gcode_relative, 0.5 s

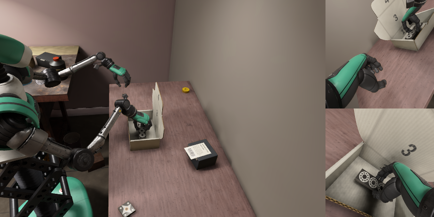R 596 -119 903, 1 1 -100, 95 -30 1, 32, tips 15 18 124, 23 65 126, 6 65 126, -10 43 56, -22 42 51. L 607 212 990, 15 -16 -98, -68 70 -22, 29, tips 15 -24 124, 21 -69 126, 4 -69 125, -12 -70 122, -27 -72 109. Base. Camera 202 -972 1805, 40 67 -63, 88 -48 6

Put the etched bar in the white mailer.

T1 G91 G1 X1.6 Y-0.6 Z-18.4 A0.0 B0.0 C0.0 S17.9
T1 M100 (thumb) -1.2 -0.4 0.2
T2 G91 G1 X0.0 Y0.0 Z0.0 A0.0 B0.0 C0.0 S29.6
